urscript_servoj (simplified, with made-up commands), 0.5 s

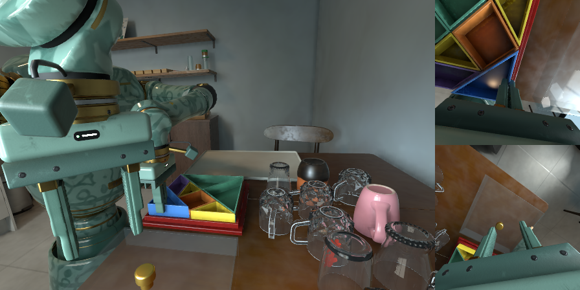R joints 135 52 -120 91 -105 101 -145, 565 -338 173, 0 -1 -100, -54 -84 1, 50. L joints 103 -5 -98 87 118 -99 135, 438 -104 46, 0 0 -100, 20 -98 0, 3. Torso joints 188. Base. Camera 754 -465 310, -39 89 -25, 92 39 -5
right: servoj([2.3511, 0.9106, -2.0890, 1.5950, -1.8247, 1.7649, -2.5257])
right: rq_move(139)
left: servoj([1.7902, -0.0958, -1.7042, 1.5237, 2.0512, -1.7308, 2.3576])
left: rq_move(249)
set_torso([0.188])
set_base([0.000, 0.000, 0.0000])

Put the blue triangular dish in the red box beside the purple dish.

left: servoj([1.7709, -0.0990, -1.7145, 1.5129, 2.0297, -1.7186, 2.3471])
left: rq_move(214)
set_base([0.000, 0.000, -0.0002])
